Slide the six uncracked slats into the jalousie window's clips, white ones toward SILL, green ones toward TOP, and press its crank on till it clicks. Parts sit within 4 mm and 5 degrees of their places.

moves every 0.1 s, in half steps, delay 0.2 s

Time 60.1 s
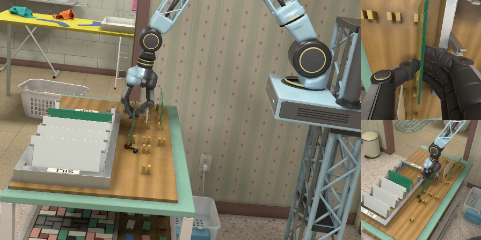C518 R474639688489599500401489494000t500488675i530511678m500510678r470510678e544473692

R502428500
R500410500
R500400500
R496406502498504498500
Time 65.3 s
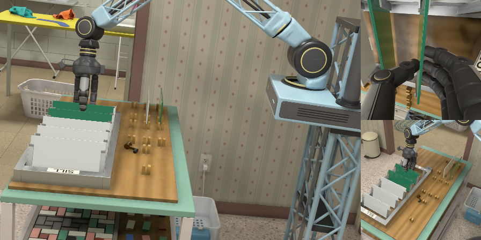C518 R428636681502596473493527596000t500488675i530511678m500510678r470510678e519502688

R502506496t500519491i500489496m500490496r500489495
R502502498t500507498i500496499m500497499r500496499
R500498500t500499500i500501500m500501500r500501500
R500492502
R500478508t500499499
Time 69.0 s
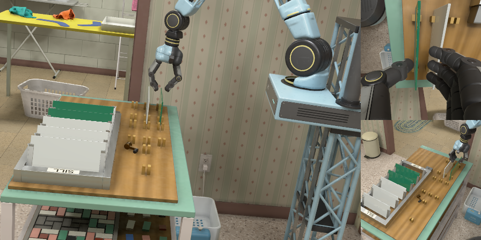C518 R497628752489599500401489494027t500474675i530524678m500524678r470524678e566465727

R504510500t500502500i500498500m500496499r500497500
R508520500t500504500i500496500m500494499r500496500
R508532500m500495500r500496500
R502538500t500504500i500496500m500496500r500496500
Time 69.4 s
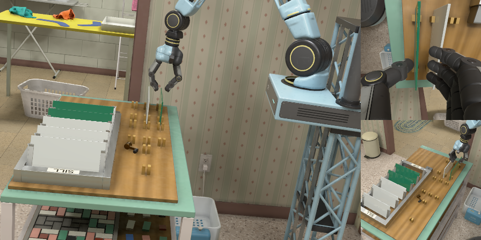C518 R498629752489599500401489494025t500474675i530523678m500522678r470523678e565466728

R500538500500502500500t500504500i500496500m500496500r500496500
R500534500t500504500i500496500m500495500r500496500
R500524500t500504500i500496500r500496500
R500516500t500504500i500496500m500496500r500496500
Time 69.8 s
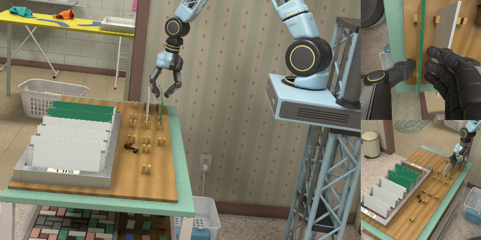C518 R498636752489599500401489495015t500479675i530518678m500517678r470518678e561469730

R500508500t500504500i500496500m500495500r500496500
Rt500504500i500496500r500495500
Rt500504500i500496500m500495500r500495500
Rt500504500i500496500m500495500r500495500
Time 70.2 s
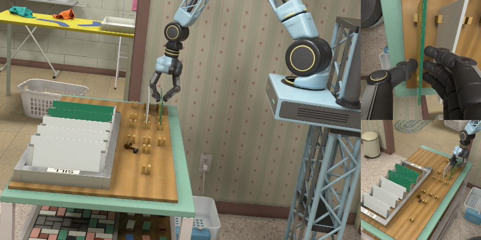C518 R498640752489599500401489495005t500483675i530514678m500512678r470513678e559471731

Rt500499500i500496500m500500499r500498500
Ri500496500m500501499r500501500
Rt500510496i500497499m500494498r500495498
Rt500520491i500493496m500489496r500490495
Rt500527487i500489494m500485494r500486494
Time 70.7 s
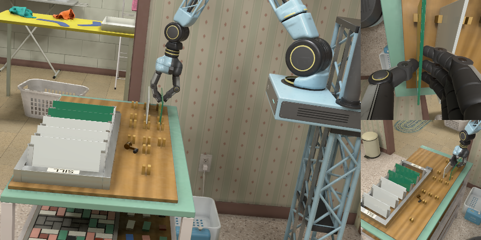C518 R498639752489599500401489495004t500483676i530509678m500511678r470511678e559471731

R500490500
R500476500i500488495
R500452500t500524488m500485494
R500428500
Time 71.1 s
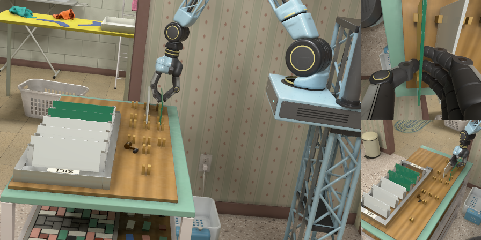C518 R498639752489599500401489495000t500486675i530509677m500509678r470509678e560470730

R500406500
R498396500498498500500
R492400496498494500500
R482416491496490502500
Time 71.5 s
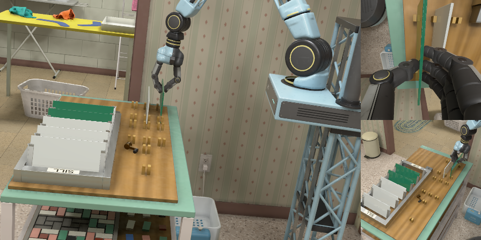C518 R498624752489599500401489495000t500486675i530509678m500509678r470509678e571461725

R469436483496480504500
R453454476494470506500
R443468470492464506500
R439482468490462508500
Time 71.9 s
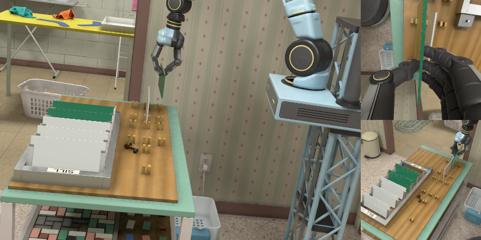C518 R494608750487599497402487485000t500486675i530509678m500509678r470509678e578458723

R439492468490462510500
R439498468490462510500e478530551
R437500468490460508500
R437500468490460510500
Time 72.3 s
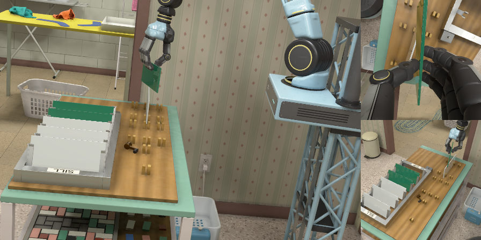C518 R480605742484598485412480458000t500486675i530509678m500509678r470509678e574462730

R437500466490462510500
R437500466490462510500
R437500466490462510500
R437500468490462510500
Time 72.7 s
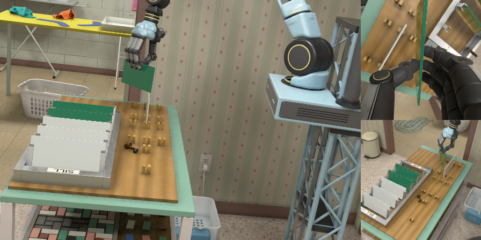C518 R468606736485596476425473439000t500486675i530509678m500509678r470509678e568469739

R437500468490462510500t500523488i500488494m500484493
R437500466490460510500
R437500466490460510500
R437500466492462510500
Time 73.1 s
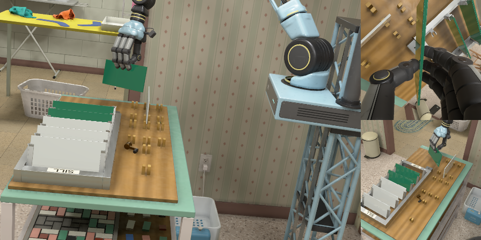C518 R455606729487593466446464423000t500486675i530509678m500509678r470509678e559480747

R437500468492462510500
R437502466490462508500
R437506466490462508500
R437510464490462510500
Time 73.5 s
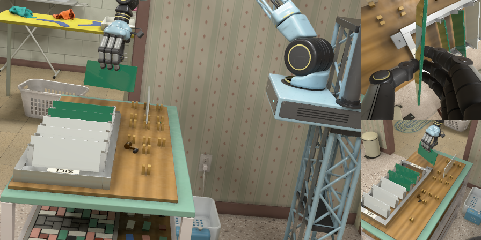C518 R443606722493590457472457414000t500486675i530509678m500509678r470509678e548493752

R441518462492464510500
R449530462492470508500
R463536467494478506500
R481534475496488504500
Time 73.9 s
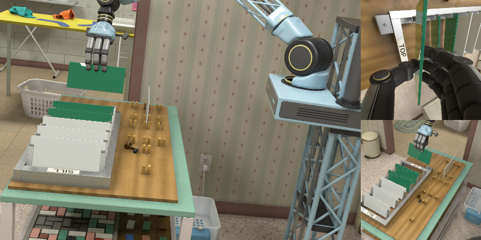C518 R430610715500587451497451413000t500486675i530509678m500509678r470509678e536508752

R494522486
hold
R500498500
R500496500500500500500
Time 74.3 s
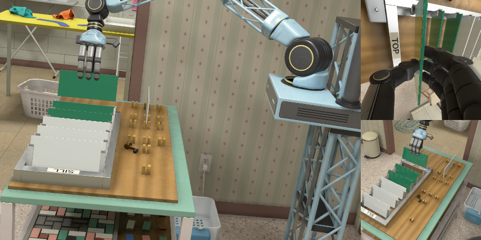C518 R426616710503586449505449414000t500486675i530509678m500509678r470509678e532514751

hold
hold
R500504500
R500512498
